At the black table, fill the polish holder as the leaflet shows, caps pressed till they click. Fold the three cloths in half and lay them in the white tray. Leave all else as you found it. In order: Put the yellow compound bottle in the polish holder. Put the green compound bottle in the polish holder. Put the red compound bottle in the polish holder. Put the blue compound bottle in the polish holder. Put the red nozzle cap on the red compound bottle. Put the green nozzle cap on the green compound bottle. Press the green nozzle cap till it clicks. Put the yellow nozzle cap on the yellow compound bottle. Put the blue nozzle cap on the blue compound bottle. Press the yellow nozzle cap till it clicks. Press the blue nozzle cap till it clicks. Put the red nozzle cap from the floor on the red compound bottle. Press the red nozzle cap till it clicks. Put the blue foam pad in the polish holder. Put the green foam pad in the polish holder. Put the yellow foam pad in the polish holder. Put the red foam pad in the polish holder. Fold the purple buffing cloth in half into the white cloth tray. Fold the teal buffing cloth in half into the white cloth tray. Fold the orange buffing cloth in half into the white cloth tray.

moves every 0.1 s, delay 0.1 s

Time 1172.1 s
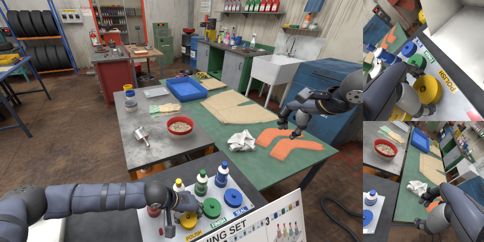C535 R586579350500600501495499600032t515523624i524571626m506571625r490541566l478540559e633538259 L506662321500600500405500468063t516492624i524414625m506414625r490460564l479460558e407594297 E500535

L500505499
L500504499
hold
hold
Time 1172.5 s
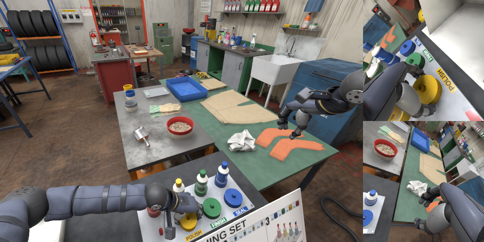C535 R586579350500600501495499600032t515523624i524571626m506571625r490541566l478540559e633538259 L506664321500600500405500468063t516492624i524414625m506414625r490460564l479460558e408595296 E500535

hold
Lt499498500m500501500
Lt500499500i500499500m500501500
Lt500502500i500498500m500498500
Lt500503500i500497500m500497500
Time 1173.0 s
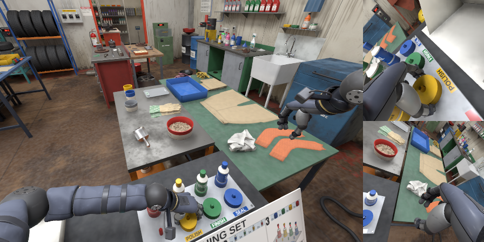C535 R586579350500600501495499600032t515523624i524571626m506571625r490541566l478540559e633538259 L506664321500600500405500468064t515492624i524413625m506414625r490460564l479460558e408595296 E500535

Lt500504500i500496500m500496500
Lt500508500i500493500m500492500r500500501
Lt500510500i500491500m500491500l500500501
Lt500508500m500493500r500500502
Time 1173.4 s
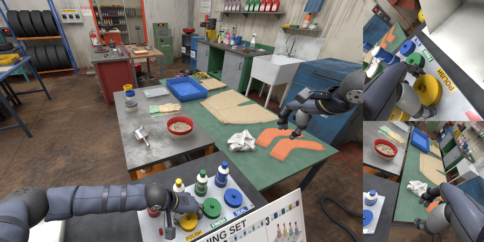C535 R586579350500600501495499600032t515523624i524571626m506571625r490541566l478540559e633538259 L506664321500600500405500468077t515499624i524407625m506407625r490460564l479460558e408595296 E500535

hold
Ll500501501
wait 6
L500491500
L499481500
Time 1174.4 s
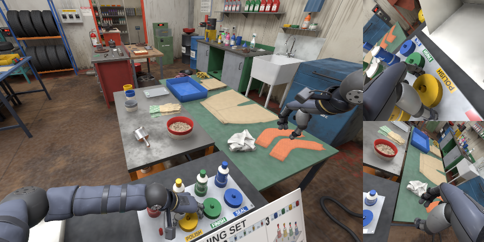C535 R586579350500600501495499600032t515523624i524571626m506571625r490541566l478540559e633538259 L506664321500600500405500468088t515505624i524402625m506402625r490460566l478461560e408595296 E500535

L498470499
L495463497
L489457494e484475503
L481457489
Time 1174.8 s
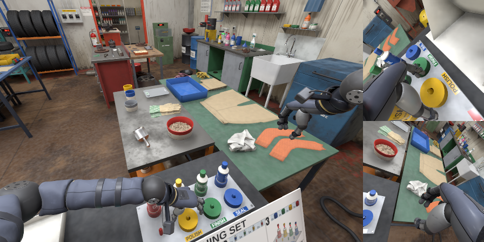C535 R586579350500600501495499600032t515523624i524571626m506571625r490541566l478540559e633538259 L505652320500600501405500468088t515505624i524402625m506402625r490460566l478461560e405590297 E500535

L470464486499499500500
L461475483499497500500
L455487483499496500500
L452496483499496500500
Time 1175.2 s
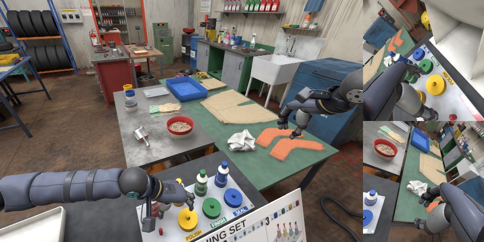C535 R585579350500600501495499600032t515523624i524571626m506571625r490541566l478540559e633538259 L493637315500600500406500466088t515505624i524402625m506402625r490460566l478461560e391580292 E500535

L451499483499495500500
L451500483500495501500
L451500484500495501500
L451501485499494500500
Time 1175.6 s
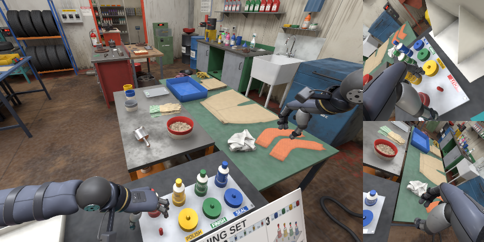C535 R586579350500600501495499600032t515523624i524571626m506571625r490541566l478540560e633538259 L472635307500600500409500460088t515505624i524402625m506402625r490460566l478461560e375574274 E500535

L450501488499492500500
L449501492500489500500
L449501496500487500500
L449501500499485501500
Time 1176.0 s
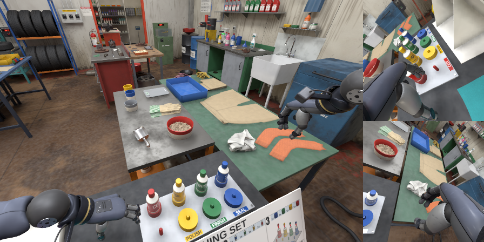C535 R586579350500600501495499600032t515523624i524571626m506571625r490541566l478540559e633538259 L450636302500600500414500449088t515505624i524402625m506402625r490460566l478461560e364565250 E500535

L448502502499484501500
L448502501500483500500
L448501501500483500500
L449501500500484500500
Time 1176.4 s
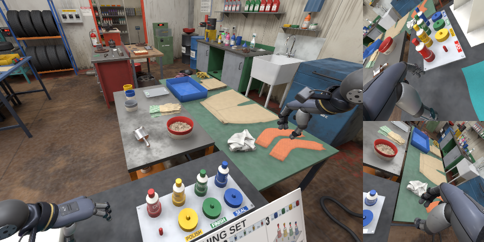C535 R586579350500600501495499600032t515523624i524571626m506571625r490541566l478540560e633538259 L428636302500600500429500430088t515505624i524402625m506402625r490460566l478461560e361556232 E500535

L449501501500484501500e503489473
L448501501500484501500e504493475
L448501502500484500500
L448502501500484500500
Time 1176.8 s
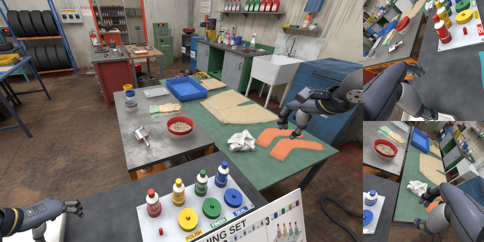C535 R586579350500600501495499600032t515523624i524571626m506571625r490541566l478540560e633538259 L405637302500600500448500415088t515505624i524402625m506402625r490460566l478461560e362551219 E500535

L448502501500483501500
L448501501500483501500
L449501501500484500500
L448501500500484500500e502501492
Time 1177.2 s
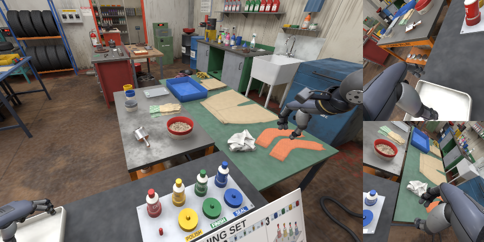C535 R586579350500600501495499600032t515523624i524571626m506571625r490541566l478540560e633538259 L383638303500600500471500404088t515505624i524402625m506402625r490460566l478461560e364548213 E500535

L448501499500484501500
L449501496500484501500
L451502489500484500500
L453503482500484500500
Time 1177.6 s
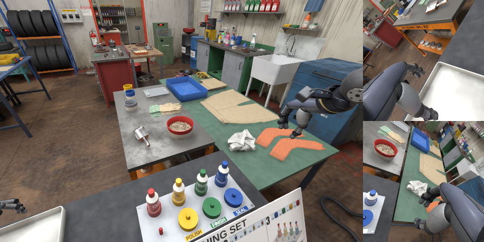C535 R586578350500600501495499600032t515523624i524571626m506571625r490541566l478540560e633538259 L361637302500600500495500400088t515505624i524402625m506402625r490460566l478461560e365548211 E500535

L455503475500485501500
L457503471500486501500
L458503469500486501500
L459503469500486500500
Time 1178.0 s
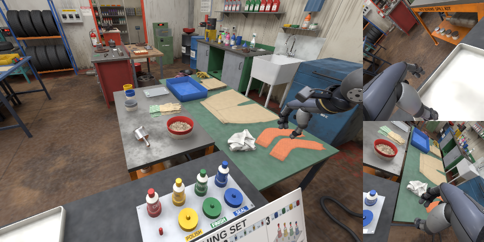C535 R586578350500600501495499600032t515523624i524571626m506571625r490541566l478540560e633538259 L341639292500600500517500402088t515505624i524402625m506402625r490460566l478461560e366547206 E500535

L459503469500486500500
L458503469500485500500
L458503470500485501500
L459503470500486501500
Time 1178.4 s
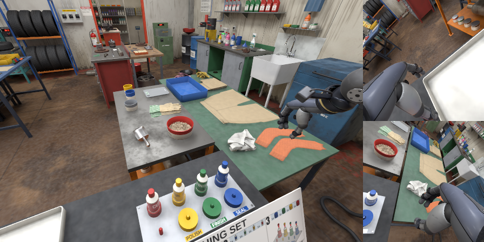C535 R586578350500600501495499600032t515523624i524571626m506571625r490541566l478540560e633538259 L323640279501600500538500408088t515505624i524402625m506402625r490460566l478461560e368549201 E500535

L459504469499486500500
L459504469499486500500
L459503470500486501500
L458503469500486501500
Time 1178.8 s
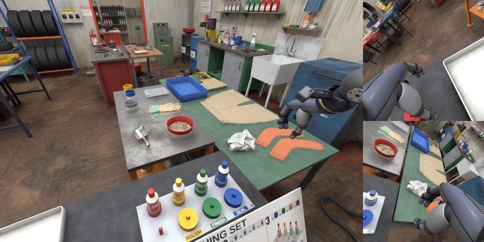C535 R586578350500600501495499600032t515523624i524571626m506571625r490541566l478540560e633538259 L305642265501600499557499418088t515505624i524402625m506402625r490460566l478461560e368553200 E500535

L459505469500486500500
L461509471500487500500
L470519479500490501500
L481528487499493501500
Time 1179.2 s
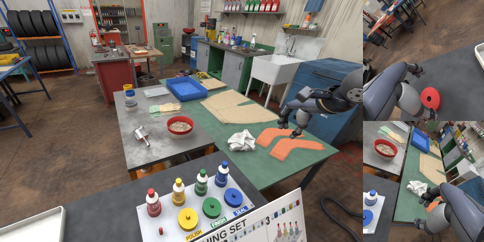C535 R586578350500600501495499600032t515523624i524571626m506571625r490541566l478540560e633538259 L287644252501600500573499431088t515505624i524402625m506402625r490460566l478461560e367560203 E500535

L491527494
L497521498e502523508
L500512500
L501504500
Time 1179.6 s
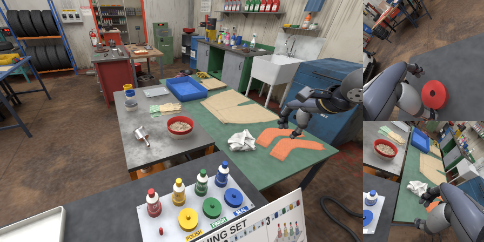C535 R586578350500600501495499600032t515523624i524571626m506571625r490541566l478540560e633538259 L282655248500600499577499436088t515505624i524402625m506402625r490460566l478461560e366572209 E500535

hold
hold
hold
L500501500
L500503500501501500500
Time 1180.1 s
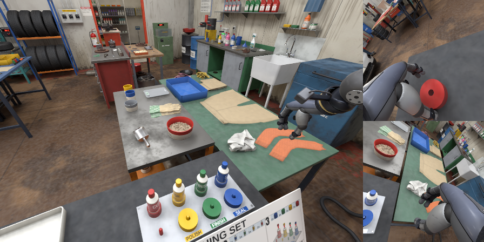C535 R586579350500600501495499600032t515523624i524571626m506571625r490541566l478540560e633538259 L282657248500600499577499436088t515505624i524402625m506402625r490460566l478461560e366573209 E500535

L500505499
L499505499500501500500
L499506499500501500500
L500506499500501500500
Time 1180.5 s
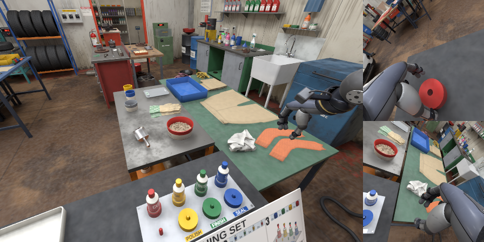C535 R586579350500600501495499600032t515523624i524571626m506571625r490541566l478540560e633538259 L282659248500600500576500435088t515505624i524402625m506402625r490460566l478461560e367577210 E500535

L501506499500501500500
L500505499
L500505500
L500506500
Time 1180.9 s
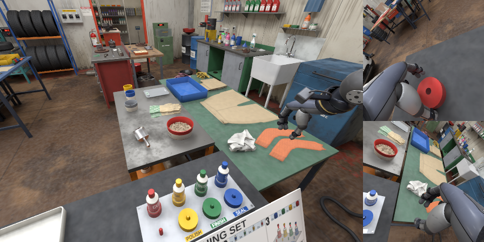C535 R586579350500600501495499600032t515523624i524571626m506571625r490541566l478540560e633538259 L282661248500600500575500434088t515505624i524402625m506402625r490460566l478461560e368581211 E500535

L500506500
L500506500
L500505500
L500506500500501500500
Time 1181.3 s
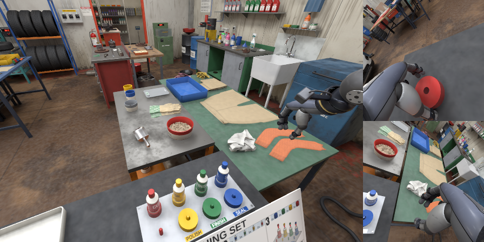C535 R586579350500600501495499600032t515523624i524571626m506571625r490541566l478540560e633538259 L282664248500600500575500434088t515505624i524402625m506402625r490460566l478461560e369585212 E500535

L500506500
L500506500
L500504500
L500502500
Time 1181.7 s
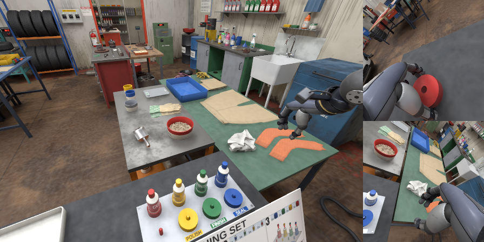C535 R586579350500600501495499600032t515523624i524571626m506571625r490541566l478540560e633538259 L282666248500600500574500433088t515505624i524402625m506402625r490460566l478461560e370588215 E500535

hold
hold
Lt500495500i499505500m500505500
Lt500488500i499512500m500512500
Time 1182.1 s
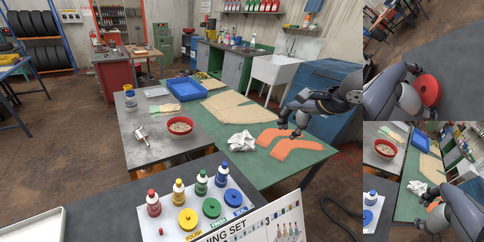C535 R586579350500600501495499600032t515523624i524571626m506571625r490541566l478540560e633538259 L282667248500600500574500433088t515505624i524402625m506402625r490460566l478461560e370588216 E500535

Lt500488500i500512500m500512500
Lt500497500i500501500m500501500
Lt500493501i500502501m500501500r500500498l501499498
Lt500491500r500500497
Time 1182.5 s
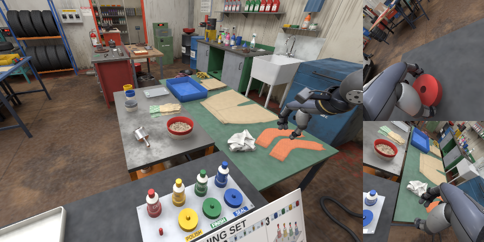C535 R586579350500600501495499600032t515523624i524571626m506571625r490541566l478540560e633538259 L282667248500600500574500433072t515497624i524410625m506410626r490460566l478461559e370588216 E500535

Li500505500m500504499l501500497
Li500506500r500500497l501500497
Lm500505499r500500497
Lt501492500i499506500m500505500r500500497l500500498
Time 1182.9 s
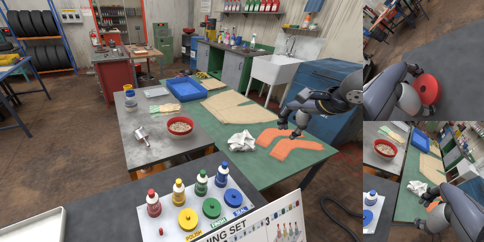C535 R586579350500600501495499600032t515523624i524571626m506571625r490541566l478540560e633538259 L282667248500600500574500433068t515494624i524411626m506411625r490460562l479461556e370588215 E500535

Lr500500497l500500498
hold
Lt501491500r500499497l500499498
hold
Lt500491500i500506500m500504500l500499498
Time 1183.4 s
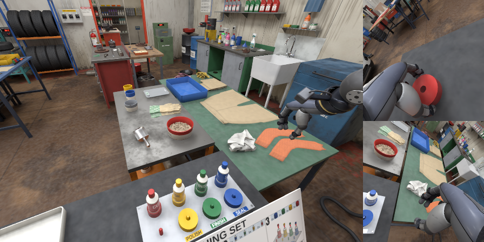C535 R586579350500600501495499600032t515523624i524571626m506571625r490541566l478540560e633538259 L282667248500600500574500433066t515494624i523413626m506413625r490460558l479460553e370588216 E500535

hold
Lm500504500r500499499l500499499
hold
hold
